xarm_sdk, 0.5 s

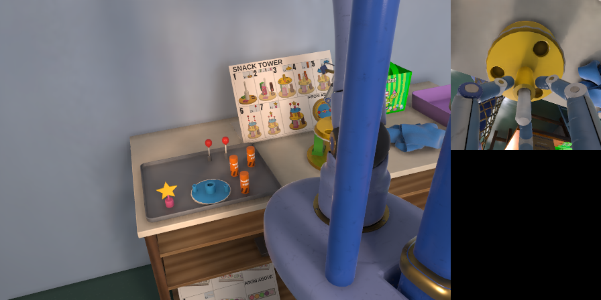R 392 -312 184, -1 1 -100, -39 -92 0, 35, tips 0 -28 146, 22 12 146, -20 11 146. Base. Camera -363 517 711, 76 -39 -52, -50 -86 -7
arm.set_servo_cartesian([392.0, -312.1, 184.4, -179.7, 0.9, -22.9])
arm.set_gripper_position(207)
arm.move_thumb(0.0, -28.2, 145.9)
arm.move_index(22.0, 11.8, 145.9)
arm.move_middle(-19.8, 11.3, 145.5)
base.move(0.0, 0.0, 0.0)

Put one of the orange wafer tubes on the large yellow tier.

arm.set_servo_cartesian([422.5, -249.9, 207.8, -179.7, 0.8, -22.5])
arm.set_gripper_position(257)
arm.move_thumb(0.0, -29.2, 147.0)
arm.move_index(26.1, 14.0, 146.4)
arm.move_middle(-24.9, 14.2, 146.0)
base.move(0.2, 0.1, 0.0)
